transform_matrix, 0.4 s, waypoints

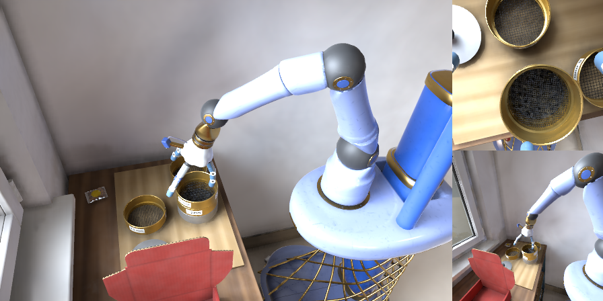R 529 -100 190, 33 -8 -94, -63 -76 -16, 142, tips 0 -82 147, 70 40 147, -70 40 146. Base. Camera 604 665 1005, -18 -71 -68, -97 22 2
matrix: 0.700 -0.634 0.328 0.529 -0.648 -0.757 -0.081 -0.100 0.300 -0.156 -0.941 0.190; gripper: 0.142; thumb: 0.000 -0.082 0.147; index: 0.070 0.040 0.147; middle: -0.070 0.040 0.146
base: 0.000 0.000 0.000

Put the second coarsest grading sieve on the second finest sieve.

matrix: 0.654 -0.643 0.397 0.621 -0.673 -0.735 -0.081 -0.085 0.344 -0.214 -0.914 0.186; thumb: 0.000 -0.082 0.146; index: 0.071 0.041 0.146; middle: -0.071 0.041 0.146
